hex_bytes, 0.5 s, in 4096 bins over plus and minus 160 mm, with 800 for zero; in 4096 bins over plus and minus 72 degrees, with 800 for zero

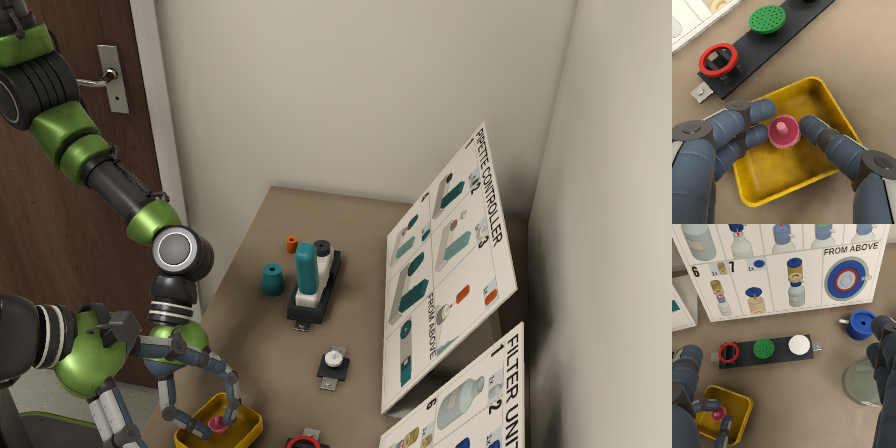R -148 583 439, 74 65 -19, -25 0 -97, 126, tips 0 -75 146, 12 74 147, -12 74 147. L -157 785 587, 51 63 -58, -85 24 -48, 20, tips 0 20 146, 12 -15 146, -12 -19 147. Base. Camera 828, 1 60 80, 100 -1 0

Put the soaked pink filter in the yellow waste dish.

8008008008008008000008008008008008008008008008007FE806802800800800C4780084E8068007B17FF8007AB80B800800800
